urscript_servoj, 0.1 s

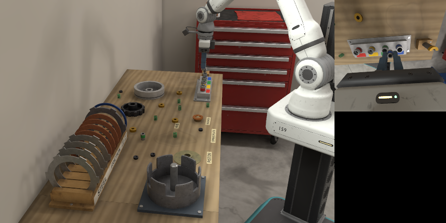R joints 95 27 106 1 48 -39, 14 -511 109, 1 0 -100, -84 -54 -1, 15. Torso joints 502. Base. Camera 1360 407 666, -69 -58 -44, -64 76 0
servoj([1.6655, 0.4631, 1.8445, 0.0147, 0.8306, -0.6727])
rq_move(221)
set_torso([0.502])
set_base([0.000, 0.000, 0.0000])

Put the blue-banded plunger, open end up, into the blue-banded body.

servoj([1.7162, 0.4877, 1.8029, 0.0074, 0.8451, -0.7178])
rq_move(255)
